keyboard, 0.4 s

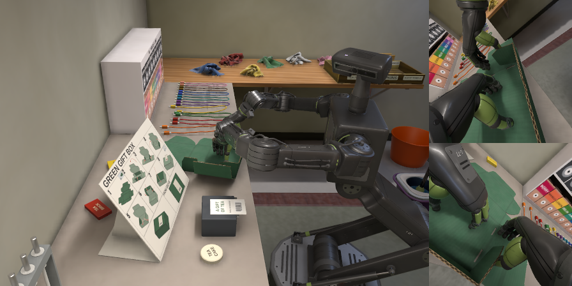R 82 762 1406, 1 100 1, -100 1 10, 49, tips 15 14 124, 21 78 125, 4 78 125, -13 79 122, -28 80 109. L 58 787 1286, -1 100 1, 7 1 -100, 73, tips 15 -1 124, 21 -88 126, 4 -89 125, -13 -89 121, -27 -91 108. Base. Camera 804, 1 49 87, 100 -2 0

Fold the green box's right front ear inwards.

R> d44 r3 w61 e3 x1 L> d1 w1 x19 thumb 0 -7 -1 index 0 4 -1 middle 0 3 0
